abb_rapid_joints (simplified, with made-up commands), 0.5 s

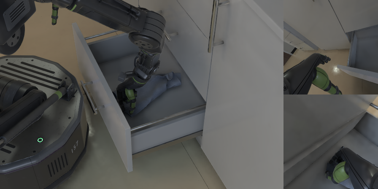R joints 36 49 -101 64 -64 32 109, 240 -330 125, -39 -19 -90, 33 89 -33, 13, tips 15 27 124, 15 67 125, 7 44 74, -10 40 66, -21 39 60. L joints 15 3 -57 114 -17 -98 53, 358 -34 394, 0 0 -100, -100 0 0, 96, tips 15 12 123, 21 -106 124, 4 -106 125, -13 -107 122, -28 -104 102. Torso joints 14. Camera -762 -859 1420, 62 29 -73, 41 -91 -2
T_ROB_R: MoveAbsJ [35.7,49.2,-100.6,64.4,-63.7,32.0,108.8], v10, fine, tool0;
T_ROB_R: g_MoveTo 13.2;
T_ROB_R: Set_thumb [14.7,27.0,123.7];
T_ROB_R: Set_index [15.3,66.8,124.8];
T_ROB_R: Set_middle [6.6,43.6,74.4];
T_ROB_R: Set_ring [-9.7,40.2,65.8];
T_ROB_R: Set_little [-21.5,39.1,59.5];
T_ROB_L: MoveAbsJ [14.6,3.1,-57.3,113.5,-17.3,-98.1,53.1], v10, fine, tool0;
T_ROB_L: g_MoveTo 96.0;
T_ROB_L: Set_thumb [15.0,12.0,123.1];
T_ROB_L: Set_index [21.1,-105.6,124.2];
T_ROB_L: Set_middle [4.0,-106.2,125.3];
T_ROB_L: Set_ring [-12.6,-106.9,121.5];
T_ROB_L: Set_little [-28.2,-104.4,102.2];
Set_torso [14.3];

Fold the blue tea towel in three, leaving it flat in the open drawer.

T_ROB_R: MoveAbsJ [24.8,47.6,-83.8,52.5,-46.2,43.0,78.3], v150, fine, tool0;
T_ROB_R: g_MoveTo 0.0;
T_ROB_R: Set_thumb [17.8,54.3,114.9];
T_ROB_R: Set_index [19.6,40.7,115.7];
T_ROB_R: Set_middle [6.6,43.6,70.8];
T_ROB_R: Set_ring [-9.8,40.2,62.5];
T_ROB_R: Set_little [-20.4,40.2,55.5];
